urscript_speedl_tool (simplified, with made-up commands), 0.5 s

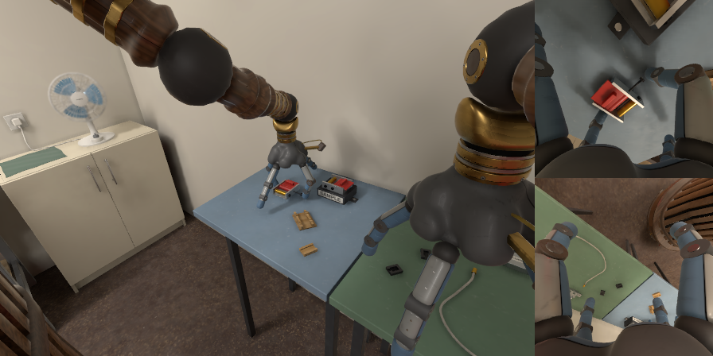R 203 329 235, 0 100 0, -64 0 77, 195, tips 0 -110 179, 109 0 179, 0 109 179, -109 0 179. L 29 509 789, 0 100 0, 74 0 -68, 106, tips 0 63 179, 146 0 158, 0 -63 179, -146 0 158. Camera 529, -5 50 86, 100 10 0

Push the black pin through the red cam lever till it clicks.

right: speedl(in_tool([0.000, 0.000, 0.000, 0.00, 0.00, 0.00]), a=5)
right: rq_move(0)
right: set_thumb([0.000, 0.000, 0.000])
right: set_index([0.000, 0.000, 0.000])
right: set_middle([0.000, 0.000, 0.000])
right: set_ring([0.000, 0.000, 0.000])
left: speedl(in_tool([0.002, -0.015, 0.000, 0.00, 0.00, 0.00]), a=5)
left: rq_move(134)
left: set_thumb([0.000, 0.001, -0.001])
left: set_index([-0.001, 0.000, 0.001])
left: set_middle([0.000, 0.014, -0.001])
left: set_ring([0.001, 0.000, 0.001])
